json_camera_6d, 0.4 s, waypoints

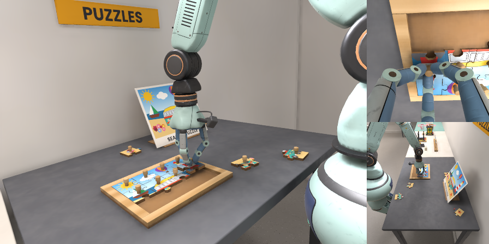R 20 100 648, 8 97 23, -98 12 -16, 8, tips 0 -11 146, 12 7 146, -9 6 147. Base. Camera 292, -8 -97 -23
{"arm": {"position": [0.020, 0.100, 0.648], "rotation": [0.180, 0.211, -0.961, -0.980, 0.119, -0.158], "gripper": 0.008, "thumb": [0.000, -0.011, 0.146], "index": [0.012, 0.007, 0.146], "middle": [-0.009, 0.006, 0.147]}, "base": [0.000, 0.000, 0.000]}

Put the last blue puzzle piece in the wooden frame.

{"arm": {"position": [0.020, 0.109, 0.650], "rotation": [0.181, 0.212, -0.960, -0.980, 0.119, -0.159], "gripper": 0.000, "thumb": [0.000, -0.004, 0.142], "index": [0.002, 0.001, 0.141], "middle": [0.001, 0.000, 0.141]}, "base": [0.000, 0.000, 0.000]}
